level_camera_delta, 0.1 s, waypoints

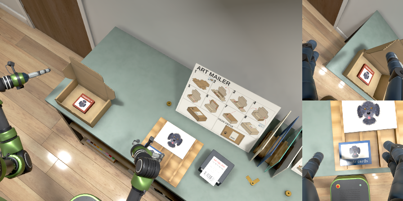R -11 1292 389, 28 87 40, 82 0 -57, 115, tips 0 -66 145, 12 65 147, -12 66 147. L -557 1187 729, 31 67 67, 92 -40 -2, 126, tips 0 75 145, 12 -74 146, -12 -74 146. Base. Camera 2207, 0 90 44, 100 0 0

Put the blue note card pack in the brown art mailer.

R499551500493500505500t500501500i500500500m500501500 L500500500500501500500t500499500i500500500m500501500 B500500500
